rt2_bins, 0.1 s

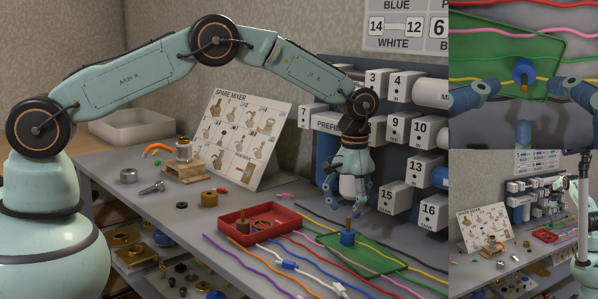R 537 -349 102, 0 0 -100, 58 82 0, 53, tips 0 -34 147, 30 17 147, -30 17 147. Base. Camera -345 -907 547, 63 72 -29, 75 -66 -1

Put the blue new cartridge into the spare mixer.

0 128 128 125 128 128 128 196 128 131 128 125 126 128 131 126 128 128 128 128
